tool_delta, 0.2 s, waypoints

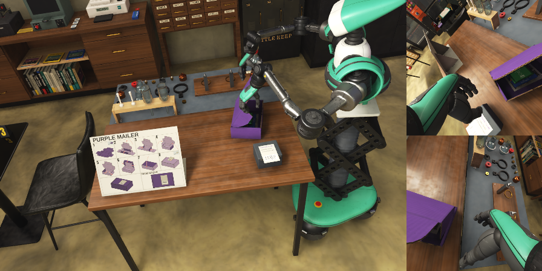R 141 1073 1638, 34 89 -31, -83 44 34, 95, tips 15 -9 124, 21 101 126, 4 102 126, -13 100 122, -27 99 105. L 112 1007 1269, 26 97 -3, 96 -26 -9, 31, tips 14 -24 124, 21 -69 125, 4 -70 125, -13 -70 122, -27 -72 109. Base. Camera 2069, -8 67 73, 99 12 0

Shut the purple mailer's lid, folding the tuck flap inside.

R500506498501500496501t500497499i500504499m500504499r500506500l499505497 L510488484500492534501t500500500m500499500r500500500l500501500 B500500500
